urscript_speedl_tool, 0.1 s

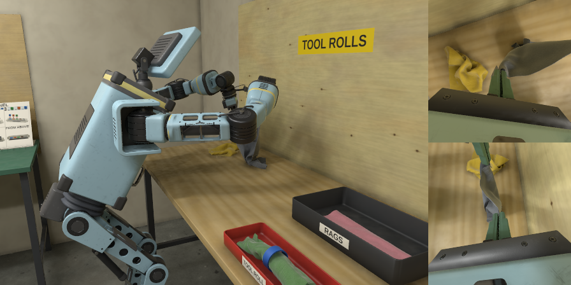R 193 269 1507, -5 77 63, 83 -32 45, 2. L 108 297 1661, 28 96 8, -10 11 -99, 2. Base. Camera 501, -1 24 97, 100 2 0

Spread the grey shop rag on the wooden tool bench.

speedl(in_tool([0.005, 0.004, -0.005, 0.00, 0.00, 0.00]), a=5) # right
rq_move(250) # right
speedl(in_tool([0.008, -0.004, -0.013, -0.02, 0.10, 0.16]), a=5) # left
rq_move(250) # left
set_base([0.000, 0.000, 0.00])
